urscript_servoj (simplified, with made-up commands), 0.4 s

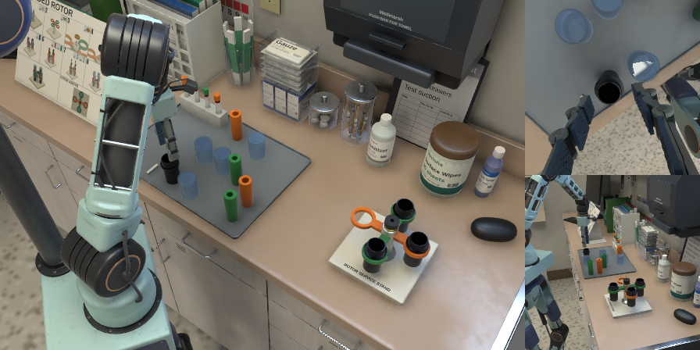R joints -30 25 44 113 -23 51 76, 202 396 140, 0 -1 -100, 18 -98 1, 55. Torso joints 440. Base. Camera 145 -570 1077, 20 63 -75, 94 -33 -3
servoj([-0.5258, 0.4441, 0.7706, 1.9748, -0.4018, 0.8853, 1.3331])
rq_move(153)
set_torso([0.440])
set_base([0.000, 0.000, 0.0000])

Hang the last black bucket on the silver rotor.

servoj([-0.5586, 0.4748, 0.7530, 1.9766, -0.4258, 0.8577, 1.3603])
set_base([0.000, 0.000, 0.0001])
